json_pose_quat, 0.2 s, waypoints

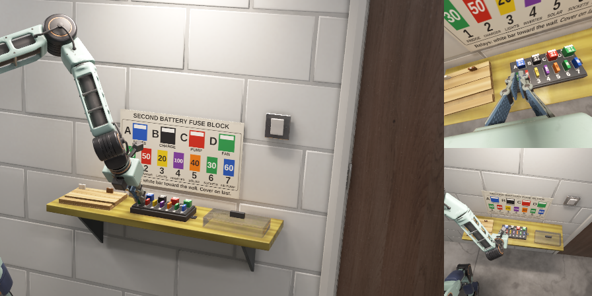R 291 -487 788, 69 -16 -71, -22 -97 0, 5. Base. Camera -1355 -839 1355, 97 6 -23, 8 -100 6
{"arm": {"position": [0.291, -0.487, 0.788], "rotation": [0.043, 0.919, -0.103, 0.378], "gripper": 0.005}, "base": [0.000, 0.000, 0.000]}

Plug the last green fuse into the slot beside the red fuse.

{"arm": {"rotation": [0.044, 0.918, -0.105, 0.381], "gripper": 0.011}}
